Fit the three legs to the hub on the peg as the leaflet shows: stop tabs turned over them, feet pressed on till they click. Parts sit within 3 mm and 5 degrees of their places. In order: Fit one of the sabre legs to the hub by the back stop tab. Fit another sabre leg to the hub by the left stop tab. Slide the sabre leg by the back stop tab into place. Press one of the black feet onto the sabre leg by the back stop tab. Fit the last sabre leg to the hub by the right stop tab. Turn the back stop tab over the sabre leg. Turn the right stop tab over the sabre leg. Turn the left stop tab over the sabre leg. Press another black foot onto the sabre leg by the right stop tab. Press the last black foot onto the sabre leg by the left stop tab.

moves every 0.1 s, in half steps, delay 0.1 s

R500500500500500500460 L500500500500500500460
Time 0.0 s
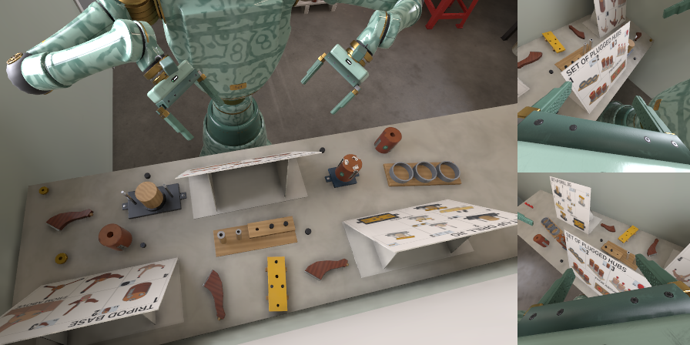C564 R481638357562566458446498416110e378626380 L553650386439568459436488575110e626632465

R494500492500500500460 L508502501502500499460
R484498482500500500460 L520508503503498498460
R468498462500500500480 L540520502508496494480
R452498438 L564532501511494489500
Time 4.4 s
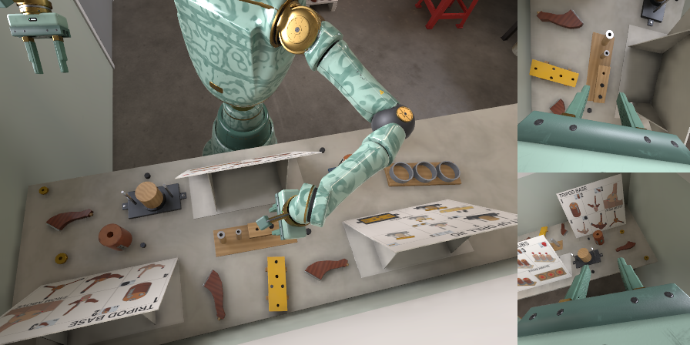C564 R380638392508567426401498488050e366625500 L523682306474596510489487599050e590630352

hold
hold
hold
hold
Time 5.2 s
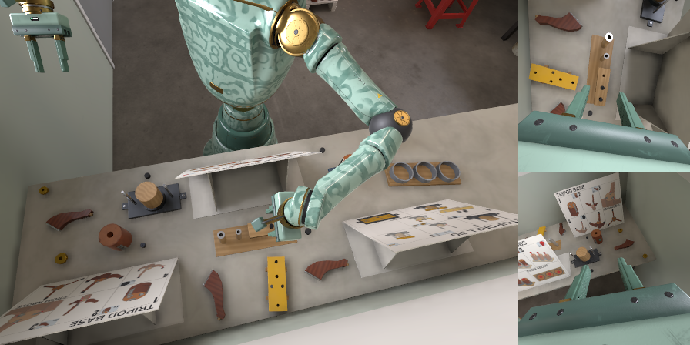C564 R379640394507567426401498489050e367627502 L521684306474596510491487599050e588631350

R499546498e495554494 L500546500502500499500e502534496
R501538502e495550494 L500538500e502532496
R502526503e495540494 L501524502e504524499
R502508503e498522497 L502508503498500501500e504510502
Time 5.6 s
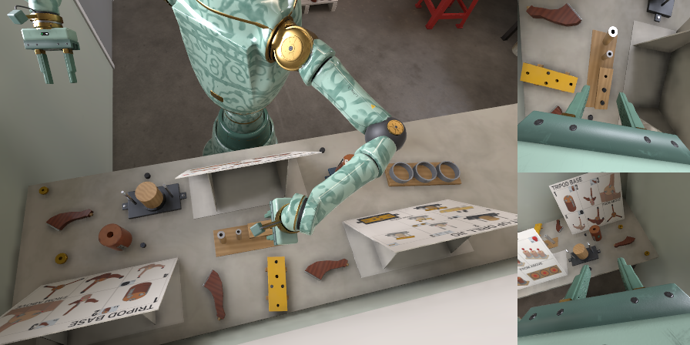C564 R379650393507567426401498489050e366639501 L521694306474596511491486599050e588638349

hold
hold
hold
hold
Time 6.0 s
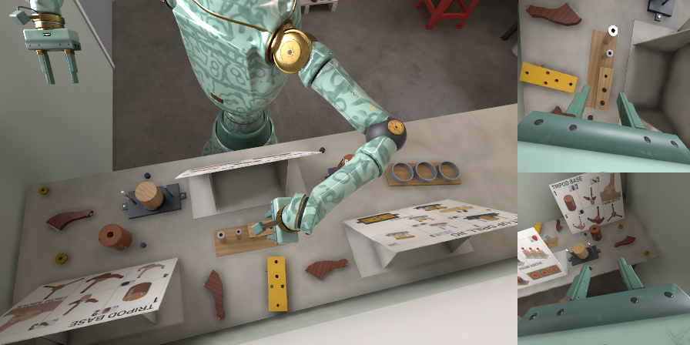C564 R380650394507566426401498489050e366641501 L521694306474596510491487599050e589639349

L512506496500498497500
L529514492499498493500
L553526484500496487500
L574536478499494483500
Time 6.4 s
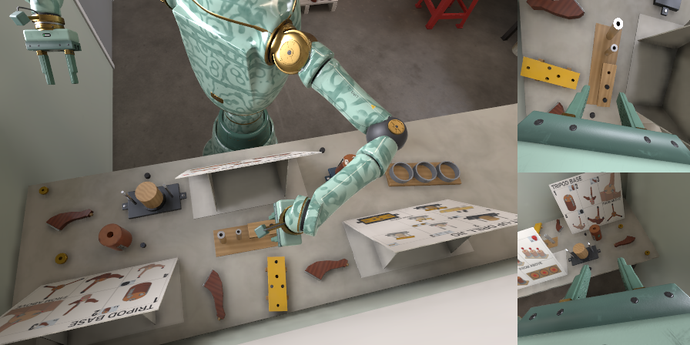C564 R379650394507566426401498489050e366641501 L526696305478597510489487599050e589639349

L584540478500494480500
L587540476498492478500
L589540474500492477500
L589542474500492477500
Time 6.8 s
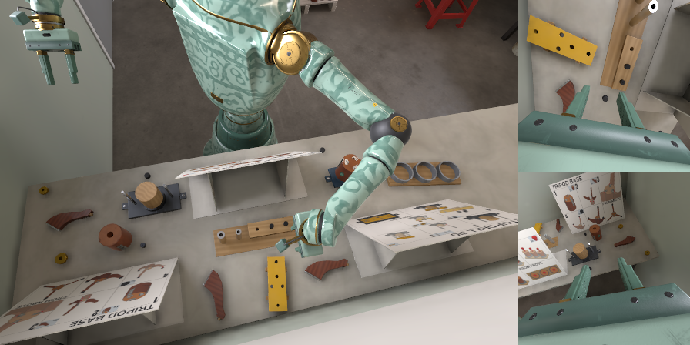C564 R379650394507566426401498489050e366641501 L545705299492599509482490598050e591637351

L590542473497492477500
L592542475497494477500
L590540476500494477500
L586540474500492477500
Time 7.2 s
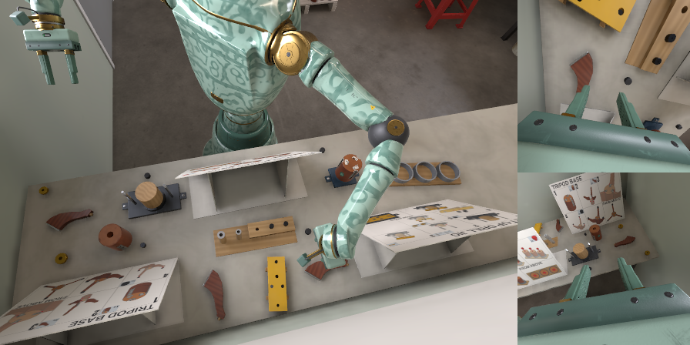C564 R379650394507566426401498489050e366641501 L565715293508599509475494597050e591639351

L583542474497492477500
L577544479497494480500
L556546484499496486500
L533546490500498490500
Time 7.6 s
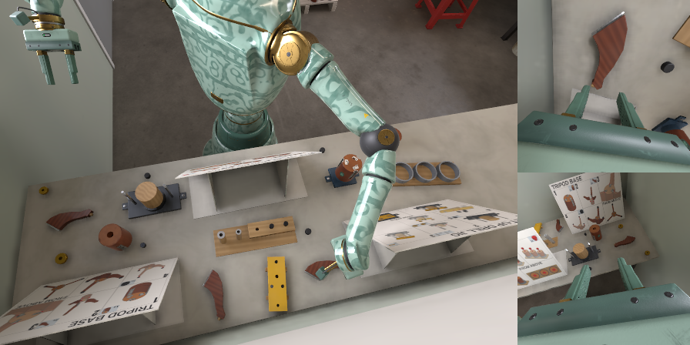C564 R379650394507566426401498489050e366641501 L583724288523597509469498595050e587645349

L514538495
L503524498
L500512500
hold
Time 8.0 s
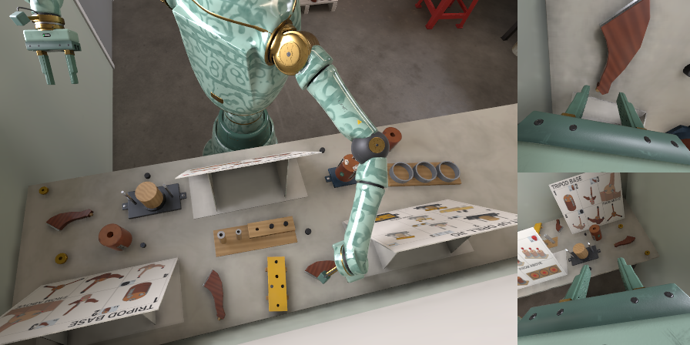C564 R379650394507566426401498489050e366641501 L586731287526596510469499595050e584651348

hold
hold
hold
L500506500
L500512500
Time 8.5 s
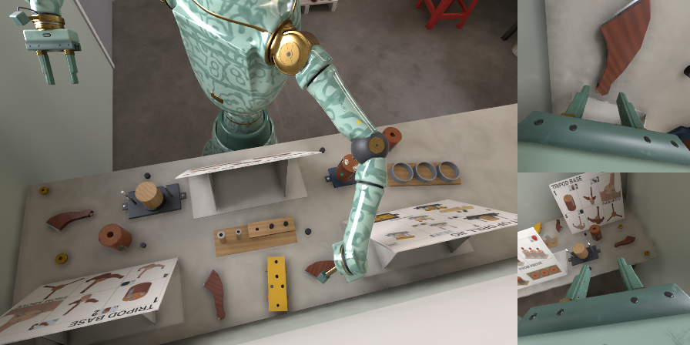C564 R379650394507566426401498489050e366641501 L586732287526596509469499595050e583651348

L500520497
L500526497
L500520500
L500512500
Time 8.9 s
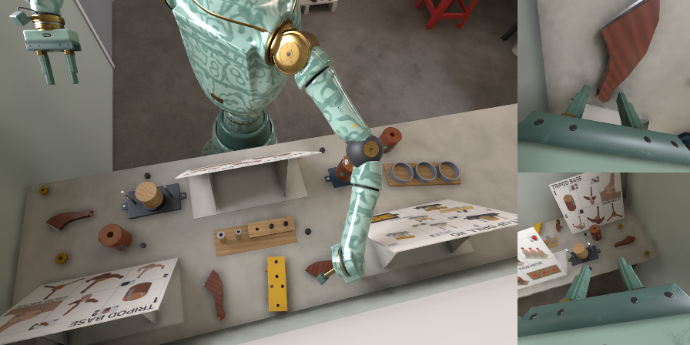C564 R379650393507566426401498489050e366641501 L586737286526596509469499595050e581654347

hold
hold
L500500500499502498460
L500500500500502500460
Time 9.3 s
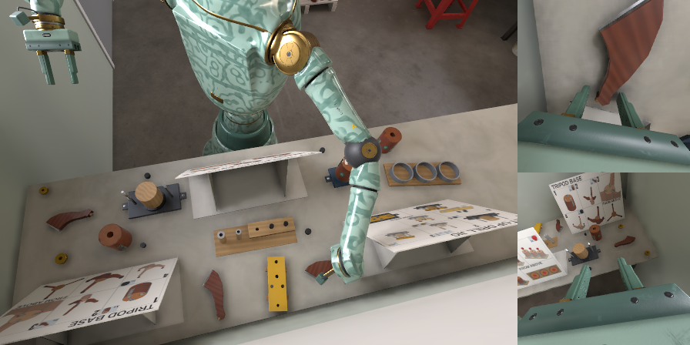C564 R379650394507566426401498489050e366641501 L586738286526596509469500595047e580655347

L501498502500500500468
hold
hold
hold
R514504495500496500500 L500488500
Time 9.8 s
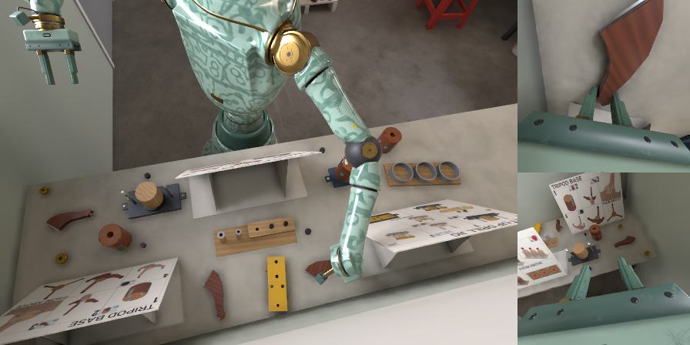C564 R379650394507566426401498489050e366641501 L586738286527596509469500595025e580655347

R531508484499492498500 L500474500498500501500
R555514470496486498500 L494454499497504502500
R577520459495480496500 L484438499492508503500
R589524452494476495500 L468428497485516507500
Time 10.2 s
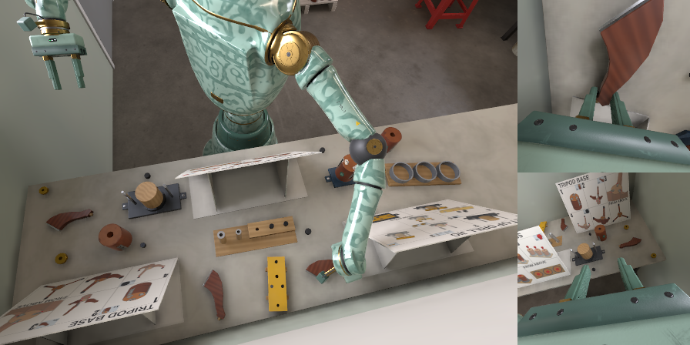C564 R386652390512565425402498483050e365644496 L585732286526596507471501596025e584651348

R591524450492474496500 L450424494477526510500
R591524450492474496500 L437422493471532512500
R587522453494476495500 L430422494468534514500
R570518463495482496500 L427422493467534516500
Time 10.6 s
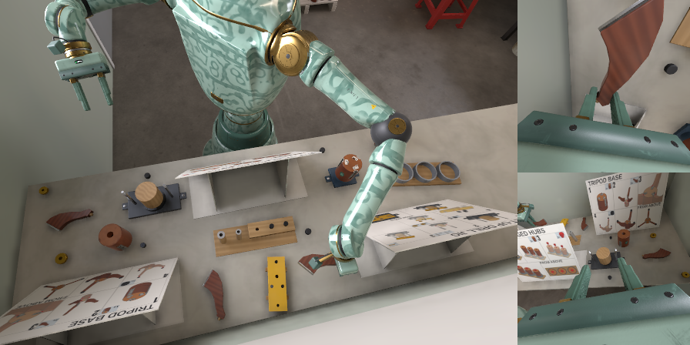C564 R406657378528561426407500464050e366653481 L575716285520597486488516598025e593636353

R549512475496488498500 L427420493467536516500
R526506488496492498500 L426418496468536514500
L425418495468536514500
R500498503500500500500 L424418493467536516500
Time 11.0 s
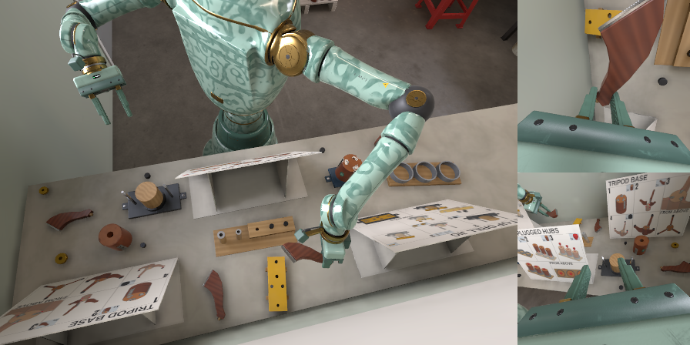C564 R418660372538558428411501454050e368658472 L559698283503591460511540591025e598620359

L425418495467536516500
L426416496465536514500
L425414497465536514500e513492523
L425414497465536514500e512500519
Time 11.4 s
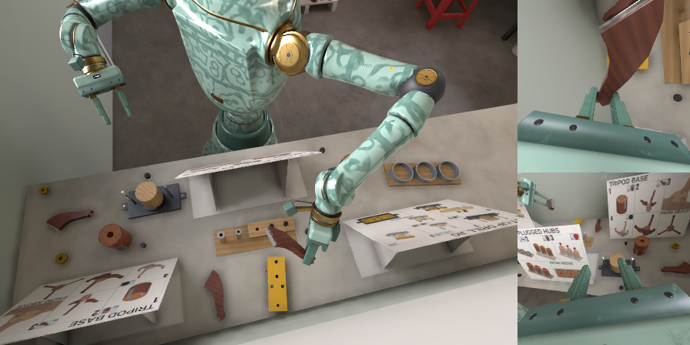C564 R418660372538558428411501454050e368658472 L543681282480578441528563573025e600613364

L428418498467534513500e506496511
L442436500474528512500e502498506
R500500500 L460454501482520509500
L480474500491510505500
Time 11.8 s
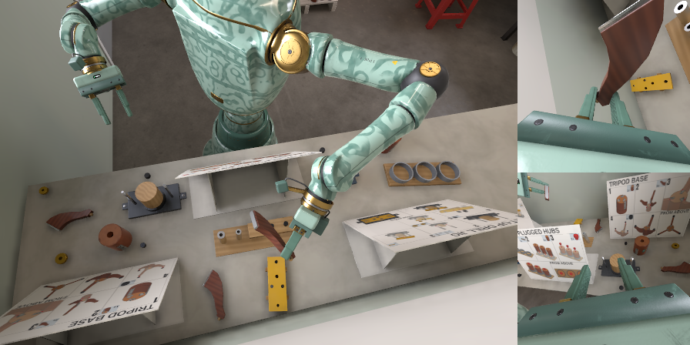C564 R418660372538558428411501454050e368658472 L527664282458560432537580548025e602612367

L494490499497504502500
hold
hold
hold
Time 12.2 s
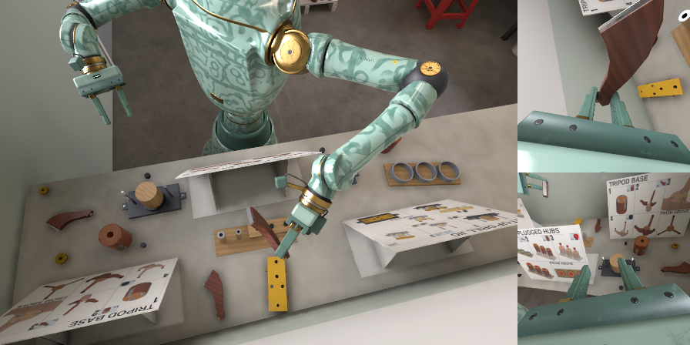C564 R418660372538558428411501454050e367658472 L525661282453556432537582543025e602612367

B497502502
B491505507
B484509513
B478512519
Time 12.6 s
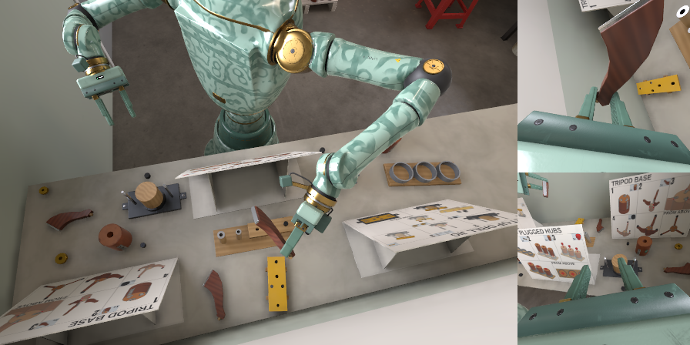C564 R421661372539558428412501453050e369658471 L530661283454557431537582543025e605612369

B472515523
B467518527
L502498503 B463519531
B458521535
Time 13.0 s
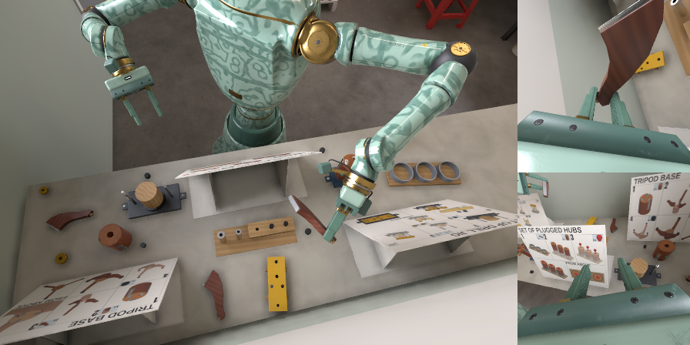C564 R442661373544558431416501446050e381658468 L557661293460556428533582546025e623612382

B455523537
B454524538
B453525538
B453525538
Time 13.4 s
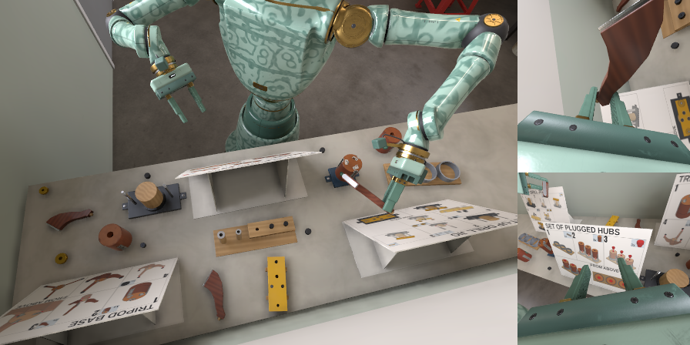C564 R473660377552558437422501437050e400658464 L596661311468556424527582550025e651612407

B455524538
B456523537
B459521534
B463519530
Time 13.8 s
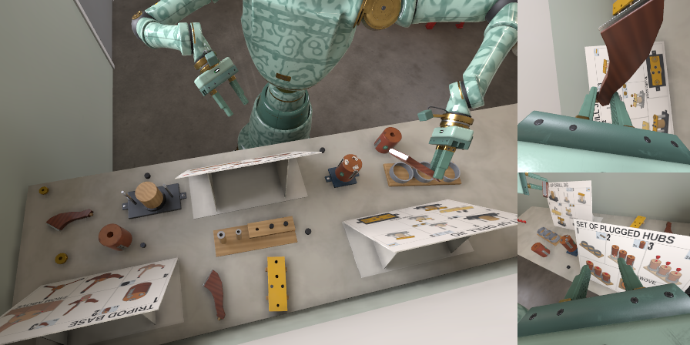C564 R503660385559558443430501428050e421658463 L633661334477556421521582552025e676612435

B467517527
B472515523
B479512518
B484509513
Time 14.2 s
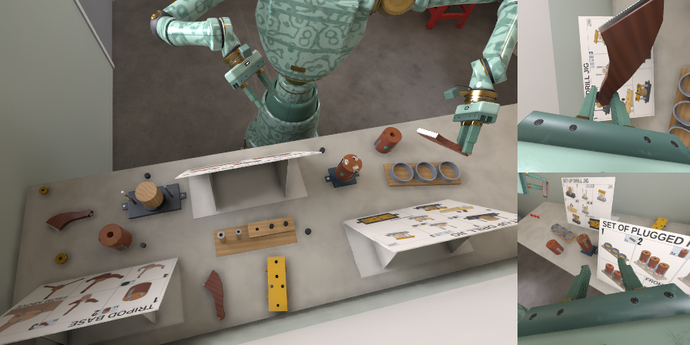C564 R522660392563558448436501423050e436658464 L656661351483556419517583554025e692612458

B491505507
hold
hold
hold
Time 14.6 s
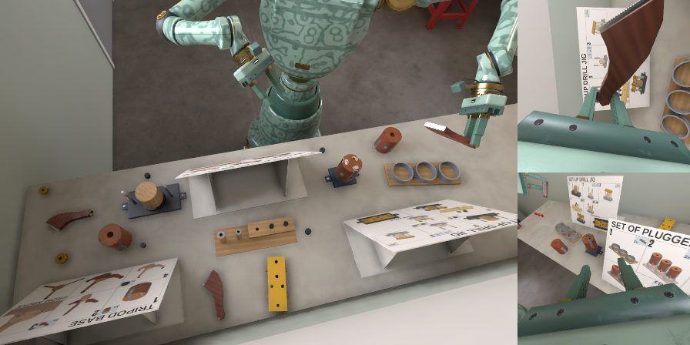C564 R527660394564558449437501422050e440658464 L661661356485556419516582554025e697612465

hold
hold
hold
R512502499499496498500 L487500493496506501500
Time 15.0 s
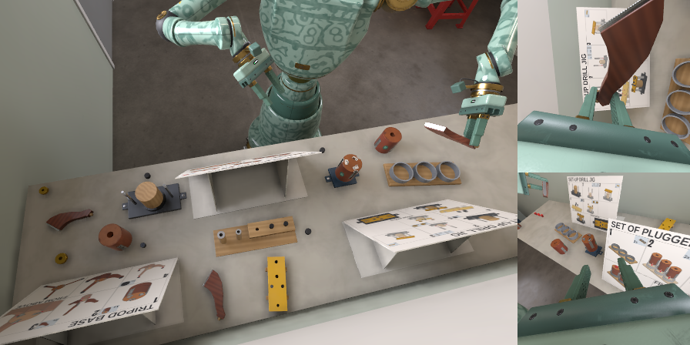C564 R527660394564558449437501422050e440658464 L661661356485556419516582554025e697612465

R529506498499494498500 L469500483490514503500
R552512495498488497500 L446500469481524507500
R571514493496482495500 L424502457470534510500
R581516493498480494500 L413502453463538508500
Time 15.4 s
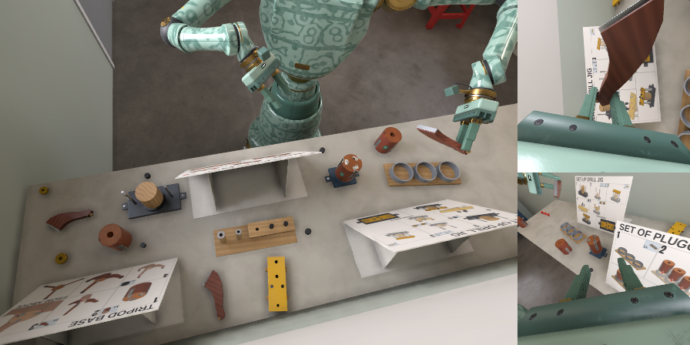C564 R535662393569556453443501418050e444660460 L652661350471547416520588542025e697617461

R579518494498480494500 L410500458461540508500
R560512496496486495500 L428500472469534506500
R540508499498490497500 L454498483477522503500
R531506501498492497500 L465498487478516502500
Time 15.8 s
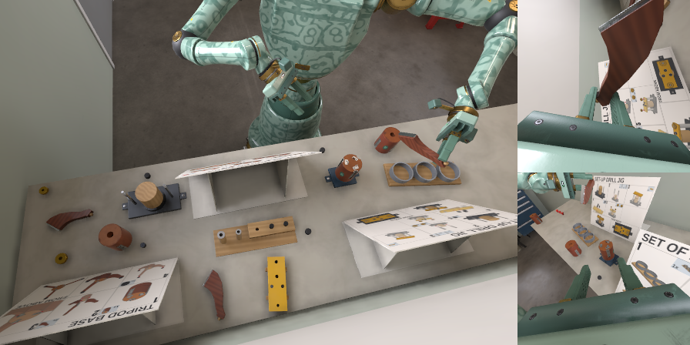C564 R550666392576552462454501411050e453665452 L635662342447524418523596514025e696630451

R529504498498494497500 L466500488481514502500e492522476
R529506498499494498500 L466500488482514503500e490516475
R537508499499490498500 L457502487476520501500e483520462
R552512495498486497500 L435514485459530499500
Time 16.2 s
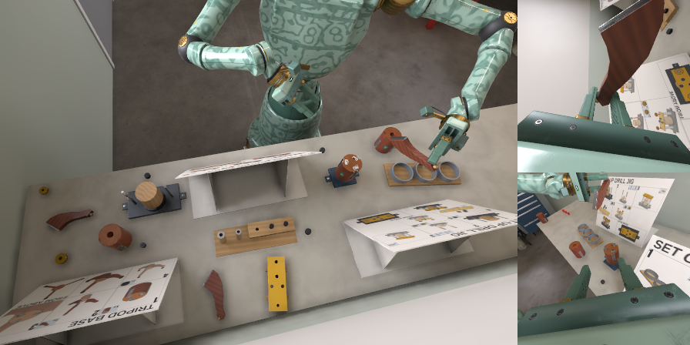C564 R557667391579551466460501408050e458666449 L627662340437511423522597496025e694636445

R556510494496486495500 L417524484446540496500
R542508498498490497500 L416538489444542493500
R523504500499494498500 L424546496448536492500
L438552502457528490500
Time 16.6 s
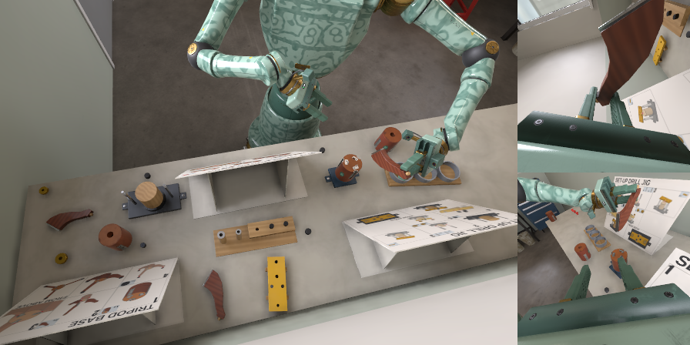C564 R568669390583548472468500405050e465668444 L610670336417488445518586453025e684647430

L460548503473520491500
L481534505488510494500
L494518502496502498500
hold
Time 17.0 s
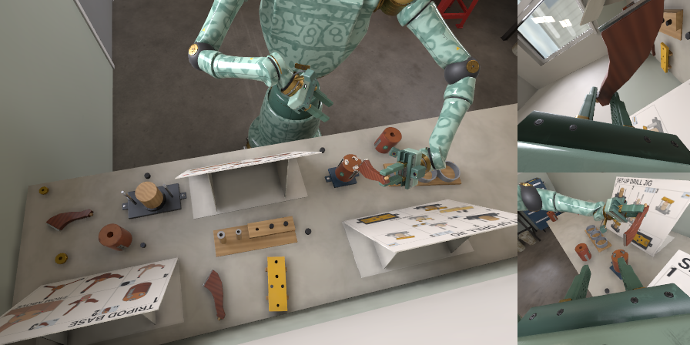C564 R568669390583548473469500405050e466669444 L602679337410484459516576436025e673657421

hold
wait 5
R501498502 L500498503
hold
L501498502
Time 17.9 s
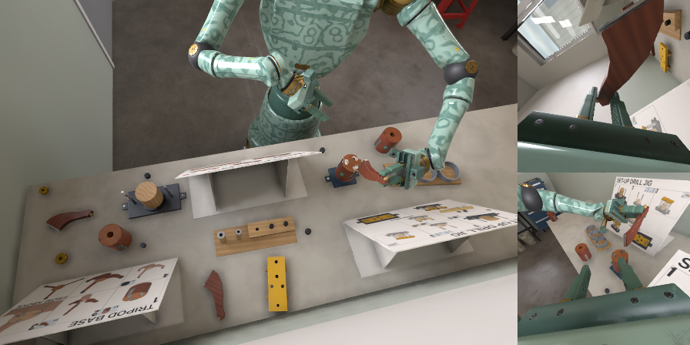C564 R568669390583548473469500405050e466669444 L602679337410484459516575436025e672657421

hold
hold
L498504501500502500500
L497510500
L498518497
